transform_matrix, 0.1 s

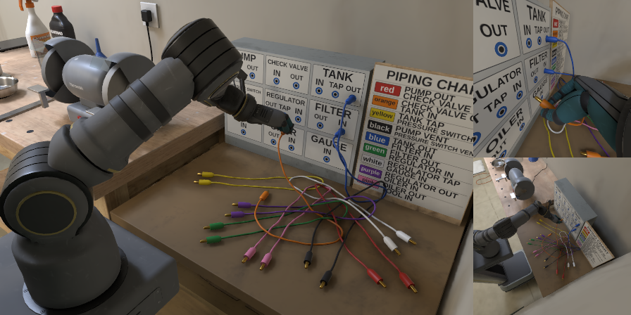R 614 -41 140, 69 -4 -73, -1 -100 5, 2, tips 14 30 104, 13 50 105, 6 38 52. Base. Camera -119 -434 550, 69 51 -51, 59 -81 -1
matrix: 0.728 -0.011 0.686 0.614 0.026 -0.999 -0.044 -0.041 0.686 0.050 -0.726 0.140; gripper: 0.002; thumb: 0.014 0.030 0.104; index: 0.013 0.050 0.105; middle: 0.006 0.038 0.052
base: 0.000 0.000 0.000

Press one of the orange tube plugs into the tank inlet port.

matrix: 0.713 -0.012 0.701 0.614 0.047 -0.997 -0.065 -0.014 0.699 0.079 -0.711 0.075; gripper: 0.000; thumb: 0.015 0.038 0.102; index: 0.014 0.042 0.103; middle: 0.006 0.038 0.053
